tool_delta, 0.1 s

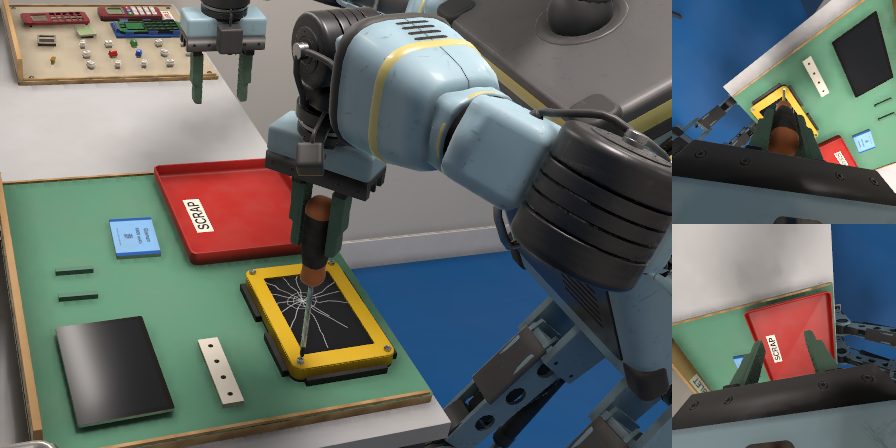R -101 543 1230, 1 100 2, 93 -2 36, 56. L 43 503 803, 1 100 0, -90 1 43, 29. Base. Camera 708, 7 52 85, 99 -13 0

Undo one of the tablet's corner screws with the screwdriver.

R500500500 L498502498500500551471 B500500500
